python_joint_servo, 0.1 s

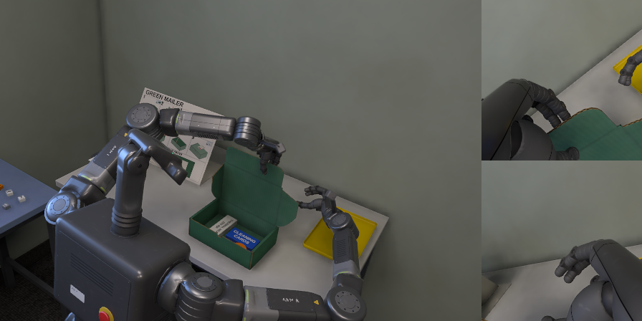R joints 88 54 -77 81 138 -27 11, 656 -180 192, 7 92 -40, 99 0 17, 50, tips 15 14 124, 23 79 125, 6 79 126, -10 40 66, -21 40 59. L joints 130 5 -95 75 76 -80 72, 592 -66 291, 17 0 -98, -98 1 -17, 31, tips 15 -24 124, 23 -70 125, 6 -70 125, -10 -40 66, -21 -39 59. Torso joints 189. Base. Camera -464 -601 1016, 73 45 -52, 57 -81 10
right.servo_j([1.539, 0.945, -1.348, 1.415, 2.404, -0.469, 0.191])
right.gripper.move(0.050)
right.move_thumb(0.015, 0.014, 0.124)
right.move_index(0.023, 0.079, 0.125)
right.move_middle(0.006, 0.079, 0.126)
right.move_ring(-0.010, 0.040, 0.066)
right.move_little(-0.021, 0.040, 0.059)
left.servo_j([2.261, 0.080, -1.658, 1.312, 1.322, -1.389, 1.264])
left.gripper.move(0.031)
left.move_thumb(0.015, -0.024, 0.124)
left.move_index(0.023, -0.070, 0.125)
left.move_middle(0.006, -0.070, 0.125)
left.move_ring(-0.010, -0.040, 0.066)
left.move_little(-0.021, -0.039, 0.059)
torso.move(0.189)
base.move(0.000, 0.000, 0.000)

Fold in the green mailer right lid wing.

right.servo_j([1.542, 0.944, -1.350, 1.417, 2.402, -0.467, 0.194])
right.move_index(0.023, 0.079, 0.126)
right.move_little(-0.021, 0.040, 0.060)
left.servo_j([2.263, 0.083, -1.657, 1.315, 1.324, -1.391, 1.264])
